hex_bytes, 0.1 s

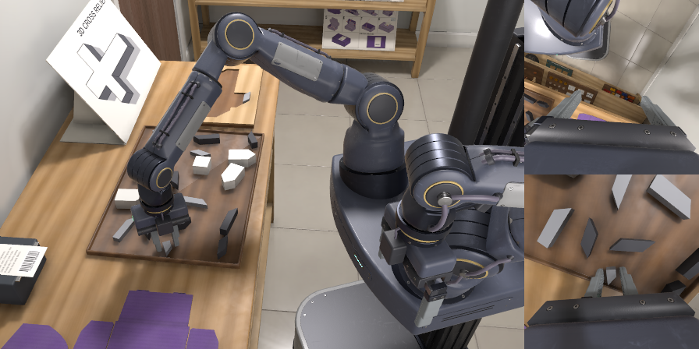R -224 905 729, 0 100 0, 93 0 37, 28. L 199 634 433, 0 100 0, 26 0 -97, 110. Base. Camera 930, -1 69 72, 100 1 0

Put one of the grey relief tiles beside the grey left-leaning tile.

800800800800800800EAA800800800800800800000800800800
